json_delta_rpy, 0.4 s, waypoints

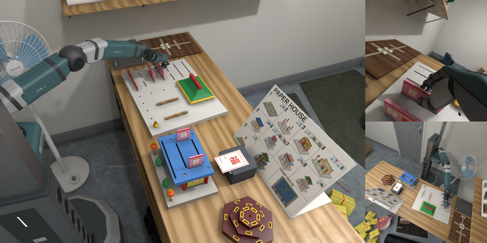R 533 -664 73, 34 4 -94, 16 -99 2, 16, tips 15 31 124, 24 63 126, 7 63 125. Base. Camera -709 -442 928, 67 -19 -72, -27 -96 1

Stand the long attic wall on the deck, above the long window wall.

{"arm": {"position": {"x": -0.1, "y": 1.0, "z": -28.8}, "rotation": {"roll": -0.1, "pitch": -0.2, "yaw": 0.1}, "thumb": {"thumb_x": -0.4, "thumb_y": 0.2, "thumb_z": 0.0}, "index": {"index_x": 0.0, "index_y": 0.0, "index_z": 0.1}, "middle": {"middle_x": 0.0, "middle_y": 0.1, "middle_z": 0.0}}, "base": {"forward": 0.1, "left": 0.0, "turn_left": 0.0}}
